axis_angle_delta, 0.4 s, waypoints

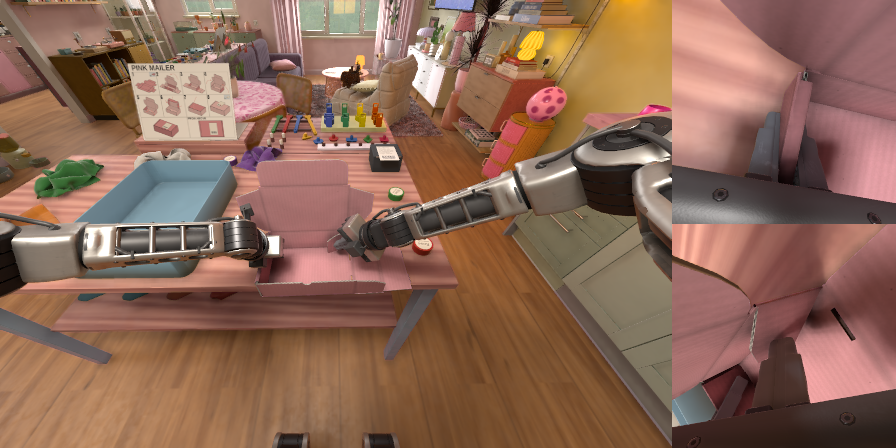R 510 -9 851, 41 55 -73, -33 -65 -68, 0. L 499 184 827, 50 3 -87, 5 -100 0, 9. Base. Head 0 45. Camera 121 0 1320, 71 0 -71, 0 -100 0

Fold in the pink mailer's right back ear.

right position: -4.7 -4.0 2.5; rotation: 0.50 -0.60 0.62 0.2; gripper: 0.0
left position: -0.1 0.0 -0.7; rotation: 0.10 -0.98 -0.16 1.4; gripper: 0.0
base: 0.0 0.0 0.0
head: 0.1 0.0
